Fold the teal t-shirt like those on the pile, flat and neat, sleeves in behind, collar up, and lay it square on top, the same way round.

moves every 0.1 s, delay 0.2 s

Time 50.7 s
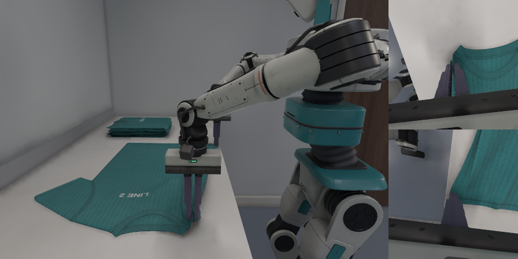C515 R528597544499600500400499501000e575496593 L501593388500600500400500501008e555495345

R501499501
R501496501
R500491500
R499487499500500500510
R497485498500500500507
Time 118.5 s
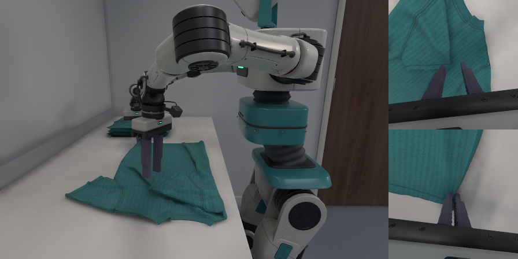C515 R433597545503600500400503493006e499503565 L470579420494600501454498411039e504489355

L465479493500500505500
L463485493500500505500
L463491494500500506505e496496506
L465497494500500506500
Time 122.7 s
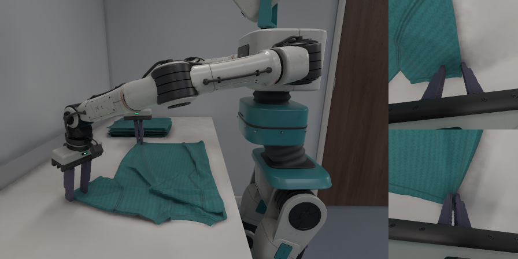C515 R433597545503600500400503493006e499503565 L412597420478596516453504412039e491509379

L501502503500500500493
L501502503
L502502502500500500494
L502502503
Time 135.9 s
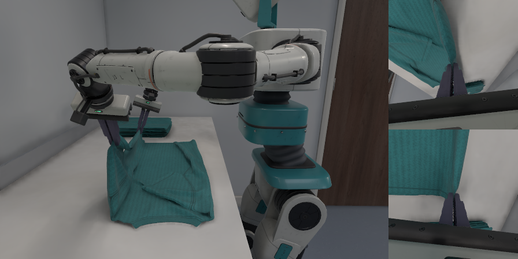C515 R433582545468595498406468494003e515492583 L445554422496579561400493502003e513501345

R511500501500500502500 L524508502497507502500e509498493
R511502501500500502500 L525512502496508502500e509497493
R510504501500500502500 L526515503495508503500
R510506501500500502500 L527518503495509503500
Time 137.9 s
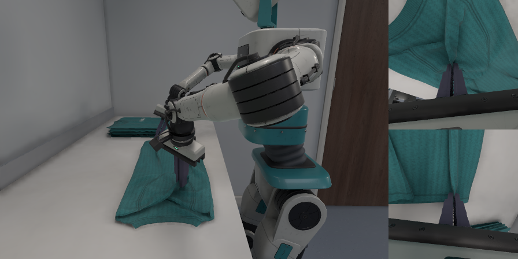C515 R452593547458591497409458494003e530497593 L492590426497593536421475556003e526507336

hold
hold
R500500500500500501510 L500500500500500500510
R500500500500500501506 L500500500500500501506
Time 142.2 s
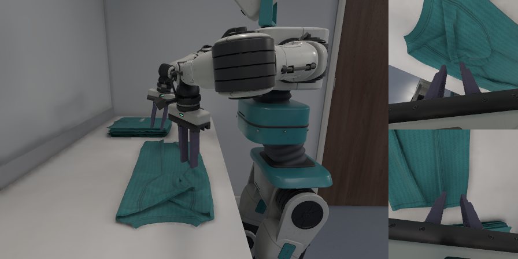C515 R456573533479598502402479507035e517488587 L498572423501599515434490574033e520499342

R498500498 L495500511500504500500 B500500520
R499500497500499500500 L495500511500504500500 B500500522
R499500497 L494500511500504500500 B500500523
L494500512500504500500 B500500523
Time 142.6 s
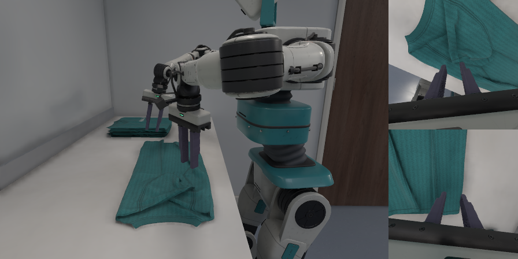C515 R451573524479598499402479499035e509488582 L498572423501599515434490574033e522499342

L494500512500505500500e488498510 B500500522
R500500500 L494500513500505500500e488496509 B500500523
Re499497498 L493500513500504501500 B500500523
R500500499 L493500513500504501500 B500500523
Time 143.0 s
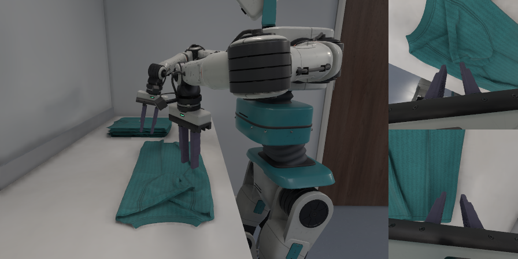C515 R447573514479598498403479492035e500488577 L498572422501599514434490574033e525499343

L494500513501505500500 B500500523
R500501501 L494500513501505500500 B500500522
L493500513500504500500 B500500521
R500500502 L494500513500504500500 B500500520
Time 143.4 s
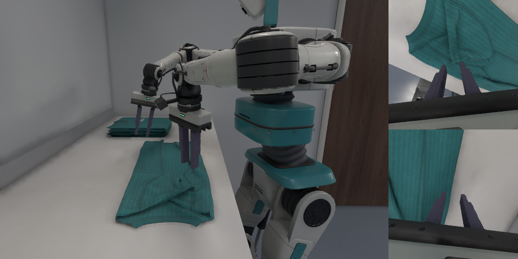C515 R444573504479598496403479485035e492487570 L498572422501599515433490574033e529499344

R501500502 L494500512500505500500 B500500519
R501500502 L494500511500504500500 B500500518
R500500502500501500500 L495500511500504500500 B500500517
R500500503 L495500510500504500500 B500500515
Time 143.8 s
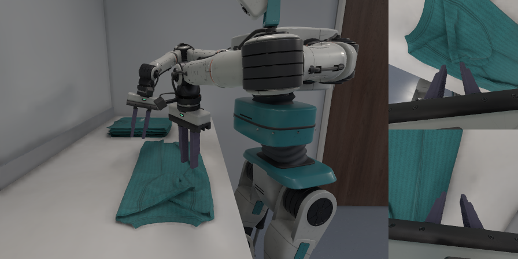C515 R442573496480598495405479478035e486488565 L498572423501599515434490574033e531499346

R501500503 L495500509500503501500 B500500514
R501500503 L496500508500503501500 B500500512
R501500503500501500500 L497500507500503500500 B500500510
R501500504 L497500507 B500500508
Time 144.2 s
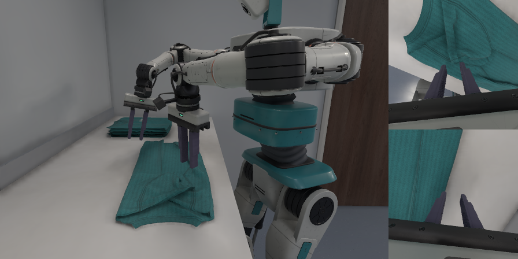C515 R440573491480598494406479475035e482488562 L497572424501599514435490575033e532499348

R501500505500501500500 L497500506500502500500 B500500506
R501500505 L497500505 B500500504
R501500504500501500500 L498500504500501500500
R501500504 L499500503500501500500
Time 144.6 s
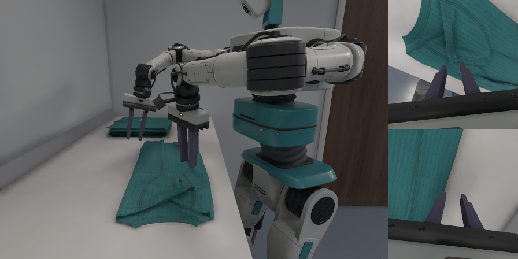C515 R440573489480598494406479473035e480488561 L497572424501599514435490575033e533500349

R500500503500501500500 L499500502
R500500502
hold
hold
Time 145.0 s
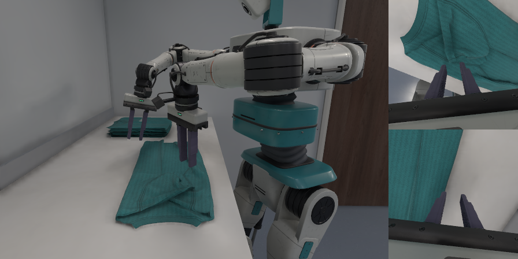C515 R440573490480598494406479474035e481488562 L497572426502599514436490576033e532500351

R502500497500502500500 L498501498500501500500
R505501493500503500500 L495502495499502500503
R508502489499505499500 L491503492499504501500
R510502486499508499500 L488503489499505502505
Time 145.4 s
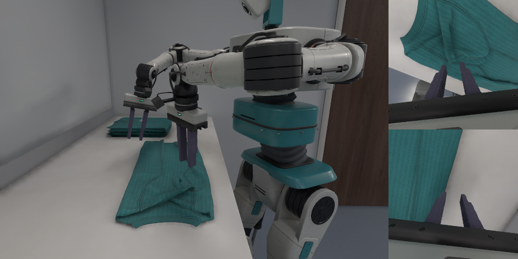C515 R441573490480598494405479476035e481488562 L496572426502599514437490577033e532500350

R513502481499510499500 L484505485498506502500
R516502476499511499503 L482506483497508502500
R519503473498514499500 L481506482497509502500
R522504470498516499500 L480506482498509502503
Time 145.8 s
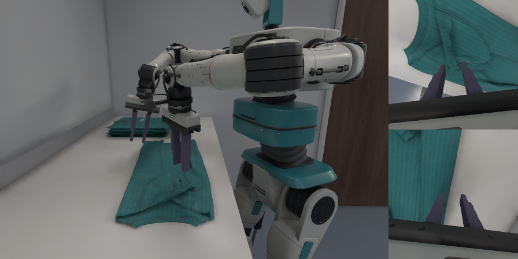C515 R445574484480598495403480487035e477488557 L491573421501599512443491582038e532500350

R524504467498517499500e485496468 L479506481498509502500
R524504466497517499500 L479507481497509503500e498498502
R524503466497518498500 L479506481497508503500
R524504467497518498503 L479505482497508503504
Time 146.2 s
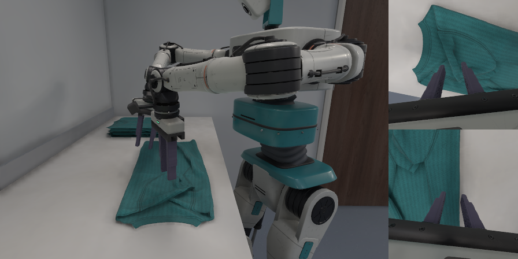C515 R455576470481598498402481511038e471487544 L482576412500600509455492589041e532501351

R524505467498517498500 L480507482498509502500
R524504466498517498500 L479507481498509502500
R524504466497518499500 L479506481497508503500
R524503466497518499500 L480506482497508503503
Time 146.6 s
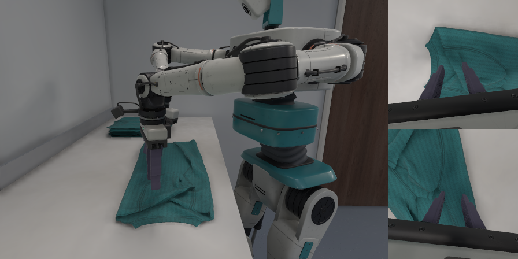C515 R465577455483598499409484537041e466488527 L473579404497600505468495595045e531501352

R524503466497517498500 L480506482497509503500
R524504466498517498504e503504460 L480506482497508502500
R524505466498518499500 L483505485498507502500
R524504466497518499500 L486504489499506502500
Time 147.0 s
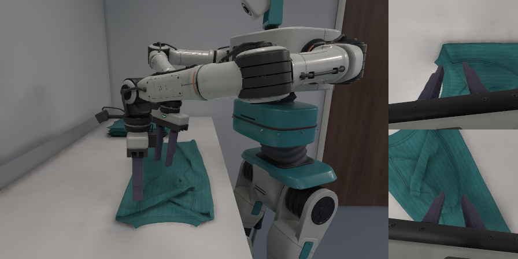C515 R476579440485599500422488561041e465491509 L463582396494600501481497598048e529503354

R525503466497517499500 L490502491499504502500
R524504466497517499500 L494501494499502501500
R524504466497517498500 L497501497499501501500
R524504467497517498503
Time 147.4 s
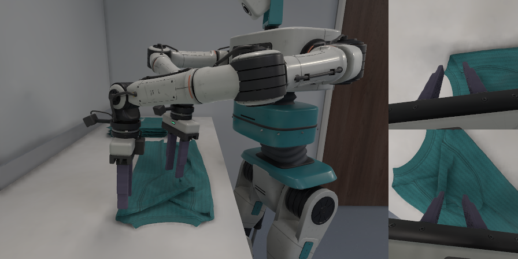C515 R487581424487599501442491581045e468494491 L457584390492600500490499600048e528504356

R523504467497517499500
R523503468497516499500
R520503471498515499500
R517503475498513499500
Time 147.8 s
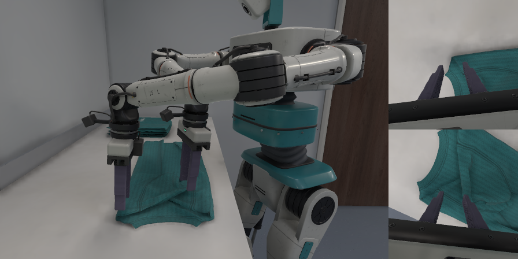C515 R498583409489599500465496594048e475499476 L456584390491600499491500600048e528504356

R515502480498510499500
R512502484498508499500
R508501488499506500500
R505501492499504500500
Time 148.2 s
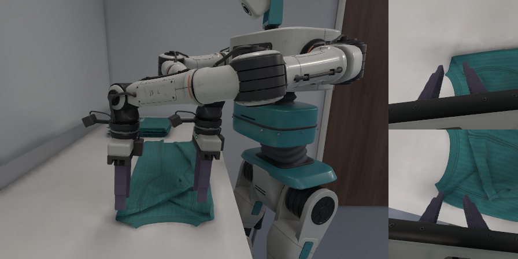C515 R505584399491600500483498599048e482502465 L456584390491600499491500600048e528504356

R503501496
hold
hold
R500503500500500499503 L500503500501500499503
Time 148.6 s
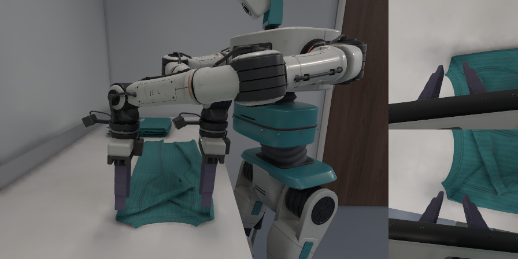C515 R509584394491600500492500600048e485503462 L456584390491600499491500600048e528504356

R500507500501500497506 L501507500501500499506
R500511500502500496500 L501512501501500498500
R501514500502500495504 L500514501502500498503
R502516499501500494500 L501515501502500498500e498505504
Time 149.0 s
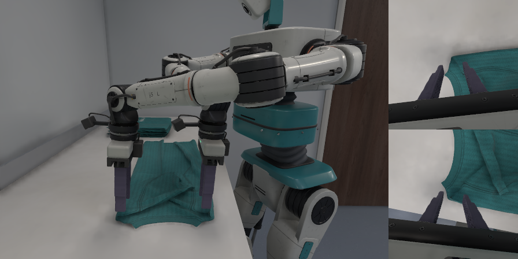C515 R509586394493600500492499600053e485504462 L456586390492600500491499600054e528505356

R501515499501500494500 L501515501502500498500
R501512500502500496500 L501512501
R501509500501500497500 L500509501501500499500
R500506500 L500506500
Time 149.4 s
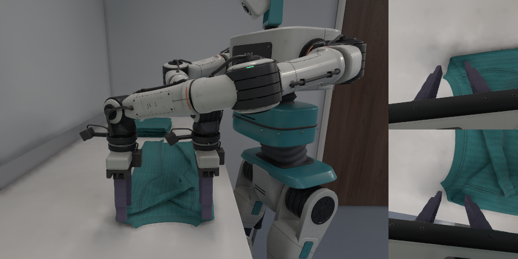C515 R509592394502600503492497600057e486509462 L457592390496600503491497600057e527508358

R499504500 L500505500
R500504500 L500504499
R501505500 L500504499
R500505500 L500504500
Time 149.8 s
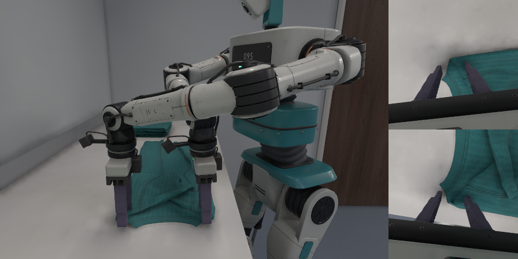C515 R509595394505600504491497600057e486511462 L457595390497600504491496600057e526510359

R500504500 L500505500
R500503500
hold
hold
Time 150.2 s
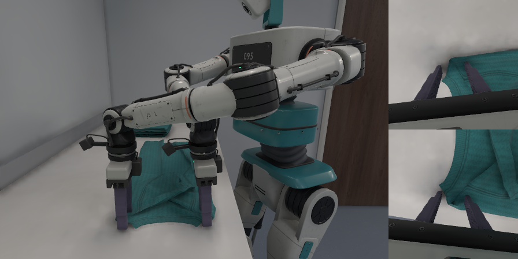C515 R509597394505600504491497600057e487512462 L457597390496600504491496600057e526511359

R500503501500500500495 L500502501500500500495
R500503503500500500489 L500502503500500500489
R499503504 L500502503
R499503504499500499484 L500501504500500500484
R499503503 L500502503
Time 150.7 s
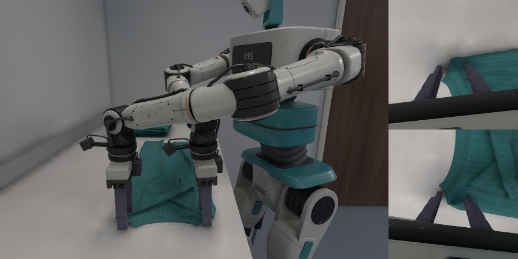C515 R509597394504600505491496600057e487512462 L457597391496600504491495600057e526511359

R499503503500500500493 L500502502500500500494
R499503504 L500501503
R499503503499500500495 L500502503499500499494
R499503504 L500502504
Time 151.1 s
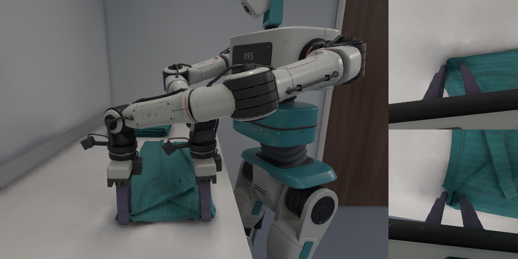C515 R509597396505600505491496600034e485512463 L457597392496600505491495600035e526511360

R499503504500500500493 L500502503500500500494
R499503504 L500502503
R499503503500500500495 L500502503500500500494
R499503504 L500502504
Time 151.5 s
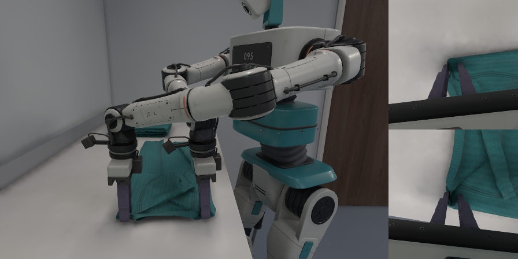C515 R509597398505600504491496600022e484512464 L456597394496600504491496600024e526511361

R499503504500500500493 L500502504500500500493
R499503505 L501502504
R499503504500500499495 L500502503500500499495
R500503505 L500502503
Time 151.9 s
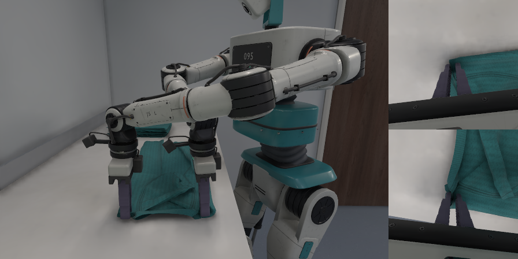C515 R509597399504600504491496600012e483511465 L456597395496600504491495600013e525511361

R500503504 L500502503
R499503503
hold
R500503502500501500496
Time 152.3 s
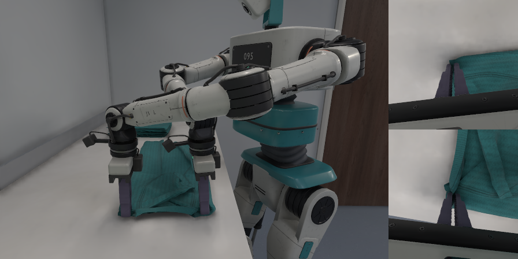C515 R509597400505600504491497600007e482511467 L456597396496600504491495600006e525511362

hold
R500503502501500500500 L501502501
hold
hold
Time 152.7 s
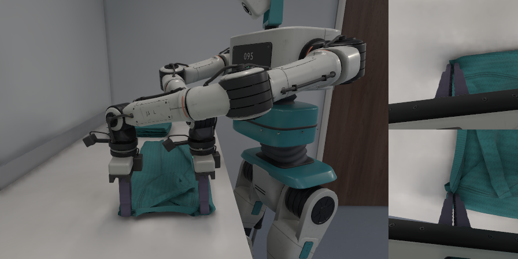C515 R509597400505600503492497600004e482511467 L456597397496600504491495600006e525511362

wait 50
R500501501500500500500 L500500500
R500499502 L500498501
R499495503499500500500 L500495502
R499492503 L500492503499500500495
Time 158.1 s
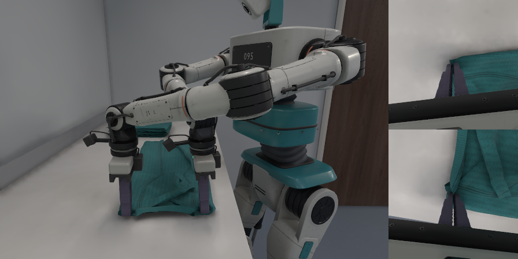C515 R509596400505600504491497600004e482511467 L456596397496600504491495600006e525511362

R500489504499500499500 L500489504
R500487505499500499500 L499487505
R499485507498500500500 L499485507
R499484509498500500500 L499484509
